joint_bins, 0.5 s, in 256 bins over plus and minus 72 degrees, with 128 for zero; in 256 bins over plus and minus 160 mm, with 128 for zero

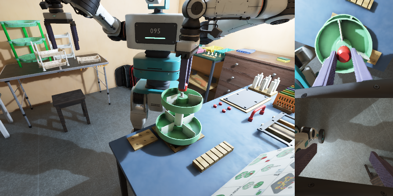R joints 114 -5 66 121 56 98 57, 183 -487 341, 0 0 -100, 0 -100 0, 128. L joints 117 43 -99 120 -68 88 148, 360 154 263, 1 0 -100, 96 -29 1, 34. Torso joints 391. Base. Camera 928 127 517, -85 -18 -50, -21 98 0

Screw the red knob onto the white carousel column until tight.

128 128 128 128 128 128 128 255 127 129 127 129 126 126 128 50 128 128 128 128
